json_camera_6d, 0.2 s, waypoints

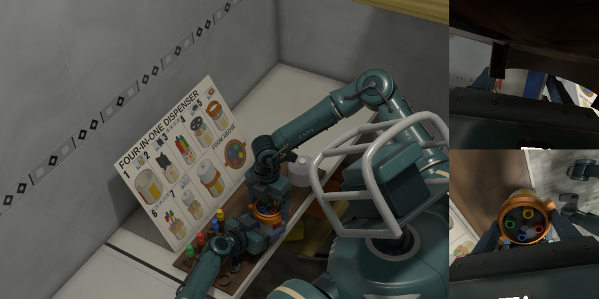R 118 155 1820, 9 73 68, 80 36 -49, 87. L 118 194 1850, 66 -28 70, -74 -41 54, 79. Base. Camera 1450, -9 -73 -68
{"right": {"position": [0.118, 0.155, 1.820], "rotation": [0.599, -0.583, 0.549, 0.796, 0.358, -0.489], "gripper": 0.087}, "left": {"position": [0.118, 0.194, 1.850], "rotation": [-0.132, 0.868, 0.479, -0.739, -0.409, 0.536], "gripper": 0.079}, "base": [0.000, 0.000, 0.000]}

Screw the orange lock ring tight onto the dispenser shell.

{"right": {"position": [0.118, 0.156, 1.821], "rotation": [0.606, -0.580, 0.545, 0.790, 0.363, -0.494], "gripper": 0.081}, "left": {"position": [0.117, 0.194, 1.850], "rotation": [-0.128, 0.870, 0.476, -0.739, -0.403, 0.539], "gripper": 0.071}, "base": [0.000, 0.000, 0.000]}
